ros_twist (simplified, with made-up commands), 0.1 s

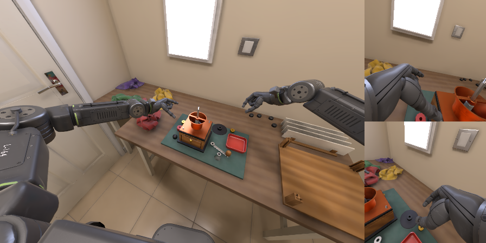R 616 -194 227, -7 48 -87, 99 15 0, 15, tips 13 20 104, 13 60 106, 5 36 62, -8 34 55, -19 34 48. L 609 136 177, 10 -83 -55, -99 -5 -10, 60, tips 12 11 103, 13 -88 104, 5 -36 62, -8 -35 55, -18 -33 48. Base. Camera 135 15 574, 70 12 -70, 18 -98 0

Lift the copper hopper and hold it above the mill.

right_twist: {linear: {x: -0.182, y: 0.063, z: -0.004}, angular: {x: 0.10, y: -0.01, z: -0.14}}
right_gripper: {position: 0.016}
right_thumb: {thumb_x: 0.000, thumb_y: 0.000, thumb_z: 0.000}
right_index: {index_x: 0.000, index_y: 0.000, index_z: 0.000}
right_middle: {middle_x: 0.000, middle_y: 0.000, middle_z: 0.000}
right_ring: {ring_x: 0.000, ring_y: 0.000, ring_z: 0.000}
right_little: {little_x: 0.000, little_y: 0.000, little_z: 0.000}
left_twist: {linear: {x: -0.083, y: -0.001, z: 0.052}, angular: {x: -0.53, y: -0.12, z: 0.04}}
left_gripper: {position: 0.061}
left_thumb: {thumb_x: 0.000, thumb_y: 0.000, thumb_z: 0.000}
left_index: {index_x: 0.000, index_y: 0.000, index_z: 0.000}
left_middle: {middle_x: 0.000, middle_y: 0.000, middle_z: 0.000}
left_ring: {ring_x: 0.000, ring_y: 0.000, ring_z: 0.000}
left_little: {little_x: -0.002, little_y: 0.000, little_z: 0.016}
cmd_vel: {linear: {x: 0.000, y: 0.000}, angular: {z: 0.00}}
